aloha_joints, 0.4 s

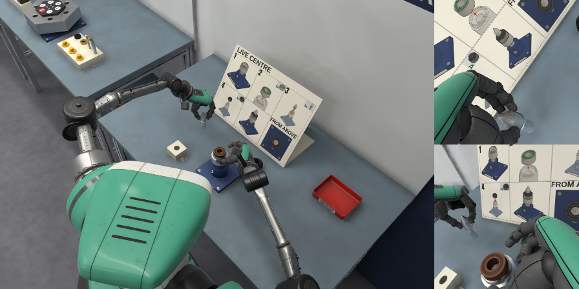R joints 60 13 -64 97 -137 45 -101, 482 217 144, -20 79 -57, 97 24 -1, 39, tips 15 10 124, 15 84 126, 6 44 75, -10 40 66, -21 39 59. L joints 111 76 -111 86 106 -46 -22, 563 426 106, 0 1 -100, -91 41 0, 18, tips 15 -29 124, 25 -61 125, 6 -62 125, -10 -43 56, -22 -42 51. Torso joints 223. Base. Camera -60 -335 1170, 42 46 -78, 74 -68 0
[1.933, 1.334, -1.933, 1.495, 1.849, -0.806, -0.380, 0.18, 0.015, -0.029, 0.124, 0.025, -0.061, 0.125, 0.006, -0.062, 0.125, -0.010, -0.043, 0.056, -0.022, -0.042, 0.051, 1.048, 0.233, -1.122, 1.695, -2.390, 0.779, -1.771, 0.41, 0.015, 0.010, 0.124, 0.015, 0.084, 0.126, 0.006, 0.044, 0.075, -0.010, 0.040, 0.066, -0.021, 0.039, 0.059, 0.223, 0.000, 0.000, 0.000]

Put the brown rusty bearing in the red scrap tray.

[1.933, 1.334, -1.932, 1.495, 1.850, -0.808, -0.381, 0.03, 0.017, -0.050, 0.117, 0.022, -0.050, 0.121, 0.006, -0.051, 0.120, -0.010, -0.043, 0.056, -0.021, -0.041, 0.051, 1.031, 0.176, -1.147, 1.643, -2.449, 0.757, -1.748, 0.10, 0.015, 0.025, 0.124, 0.015, 0.071, 0.126, 0.006, 0.044, 0.075, -0.010, 0.041, 0.066, -0.021, 0.039, 0.059, 0.223, 0.000, 0.000, 0.000]
